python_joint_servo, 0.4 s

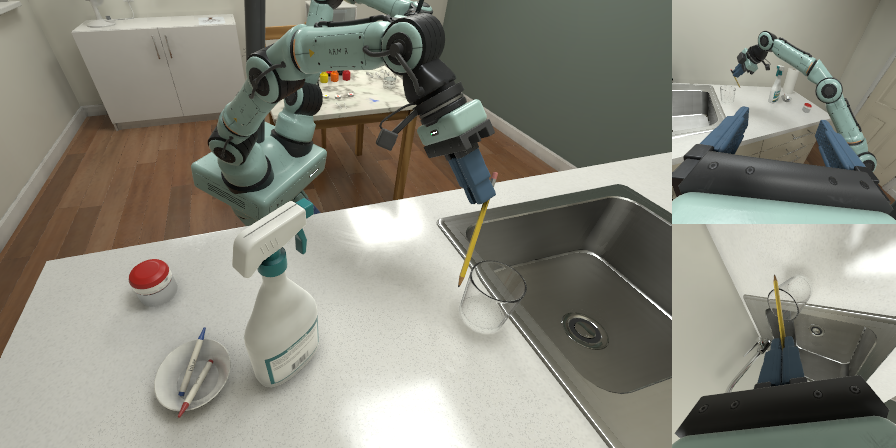R joints -13 29 -24 39 -9 61 -62, 572 -328 202, 63 -14 -76, -58 57 -58, 6. L joints -19 -12 -20 107 64 80 80, 279 92 282, 14 -99 -7, -99 -14 8, 94. Torso joints 245. Camera 579 -776 487, -36 66 -66, 87 48 1
right.servo_j([-0.230, 0.500, -0.415, 0.685, -0.156, 1.072, -1.084])
right.gripper.move(0.006)
left.servo_j([-0.330, -0.206, -0.356, 1.871, 1.120, 1.391, 1.389])
left.gripper.move(0.094)
torso.move(0.245)

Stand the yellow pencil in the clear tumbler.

right.servo_j([-0.234, 0.509, -0.397, 0.692, -0.079, 0.897, -0.885])
right.gripper.move(0.000)
